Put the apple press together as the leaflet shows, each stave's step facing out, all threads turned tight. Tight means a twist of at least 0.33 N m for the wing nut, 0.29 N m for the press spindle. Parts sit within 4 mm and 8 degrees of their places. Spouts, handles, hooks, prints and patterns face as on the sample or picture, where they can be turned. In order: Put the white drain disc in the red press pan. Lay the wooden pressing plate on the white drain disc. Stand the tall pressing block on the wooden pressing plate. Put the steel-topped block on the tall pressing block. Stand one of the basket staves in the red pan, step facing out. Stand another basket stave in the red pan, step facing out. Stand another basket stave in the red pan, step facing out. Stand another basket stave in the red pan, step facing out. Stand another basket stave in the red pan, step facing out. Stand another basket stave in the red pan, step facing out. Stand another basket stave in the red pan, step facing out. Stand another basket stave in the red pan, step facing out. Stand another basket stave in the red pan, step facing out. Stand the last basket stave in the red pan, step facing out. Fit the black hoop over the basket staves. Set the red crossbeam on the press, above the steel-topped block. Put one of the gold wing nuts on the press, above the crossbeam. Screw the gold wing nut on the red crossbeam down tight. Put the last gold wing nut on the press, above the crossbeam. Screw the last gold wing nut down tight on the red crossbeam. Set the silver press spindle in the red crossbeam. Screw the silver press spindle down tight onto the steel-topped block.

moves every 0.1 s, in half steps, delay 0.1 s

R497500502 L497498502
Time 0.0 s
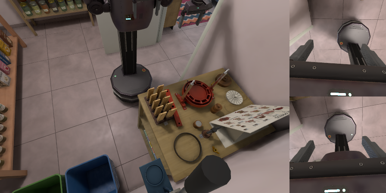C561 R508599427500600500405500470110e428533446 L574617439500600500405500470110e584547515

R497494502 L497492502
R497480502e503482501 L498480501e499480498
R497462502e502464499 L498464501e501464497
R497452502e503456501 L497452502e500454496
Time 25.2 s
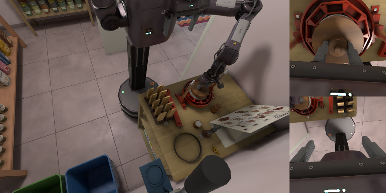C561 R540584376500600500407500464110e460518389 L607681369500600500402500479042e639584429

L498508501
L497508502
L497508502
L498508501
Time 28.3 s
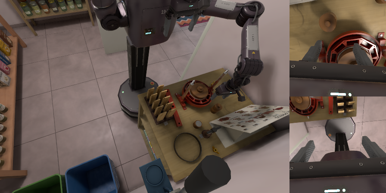C561 R540584375500600500407500464110e460518389 L630678346499600501401500486072e634582416

L521536484
L505524497
hold
hold
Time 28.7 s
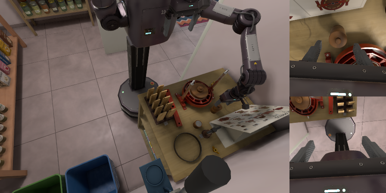C561 R540584376500600500407500464110e459518389 L637685341500600500401500488072e630587409

hold
L497514499
L497532499500502500500
L497544502
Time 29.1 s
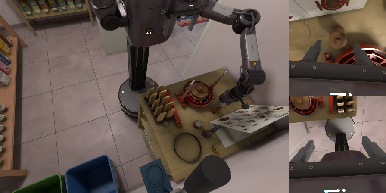C561 R540584376500600500407500464110e459518389 L637685341500600500401500487072e630587409

L497546502
L497538502
L498528501499500498460e490510485
L498516501499500498460e492506488
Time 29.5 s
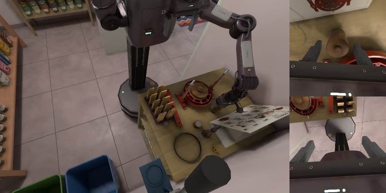C561 R540584376500600500407500464110e460518389 L637696341500600500401500488072e629593407

L498504501500500500460
hold
L497498502500500500460
L497498502499500498490
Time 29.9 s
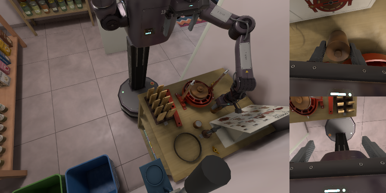C561 R540584376500600500407500464110e459518389 L637699341500600500401500488049e628593406

L497498502500500500490
L498498501500500500490
hold
hold
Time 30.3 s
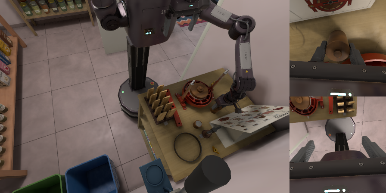C561 R540584376500600500407500464110e460518389 L637699341500600500401500488049e628593406

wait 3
L497476502
L495452503
L489426509
L480412520500498500500
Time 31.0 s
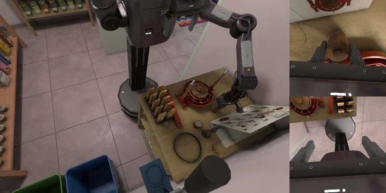C561 R540584375500600500407500464110e460518389 L637694341500600500401500488049e629591408

L463410536e520456537
L450418552501498502500e521460546
L439428561501498502500e519464552
L433438565e513466546
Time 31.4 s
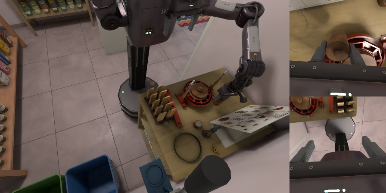C561 R540584376500600500407500464110e459518389 L630675348500600500401500487048e635581418

L428442566500498500500e509464544
L428450566e503460538
L434474560501498502500e502474529
L444500550e504498517
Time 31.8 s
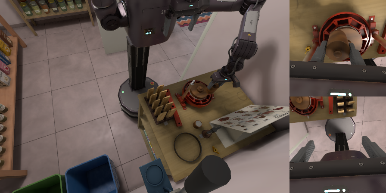C561 R540584376500600500407500464110e460518389 L615663362500600499401500486048e637573429

L466520532503498501500
L484528513
L493520504
hold
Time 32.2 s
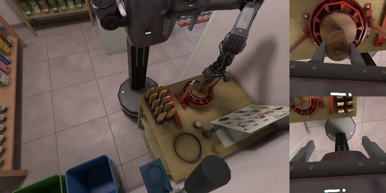C561 R540584376500600500407500464110e460518389 L608665369500600500401500485048e638574431

hold
hold
hold
hold
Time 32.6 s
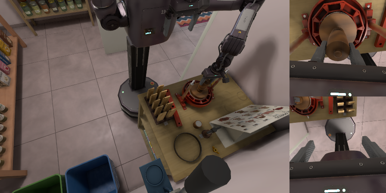C561 R540584376500600500407500464110e460518389 L607667369500600501401500485048e638574431

L499500498
L499506498
L497508499497500499500
L497508499
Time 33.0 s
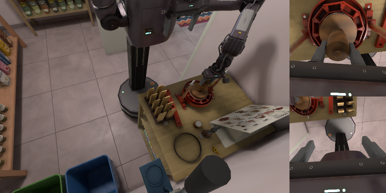C561 R540584376500600500407500464110e460518389 L608668369500600501401500485048e638574431

L498508501
L498508501
L498510501
L498510501
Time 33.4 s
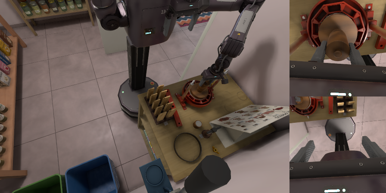C561 R540584376500600500407500464110e460518389 L608670369500600499401500485048e638575431

L497508502
hold
L498498501
hold
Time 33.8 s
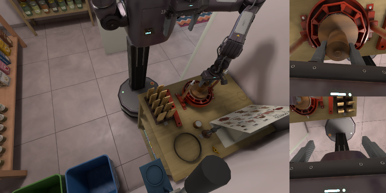C561 R540584376500600500407500464110e460518389 L608671369500600500401500485048e638576430

hold
hold
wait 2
L496498500500500500521
hold
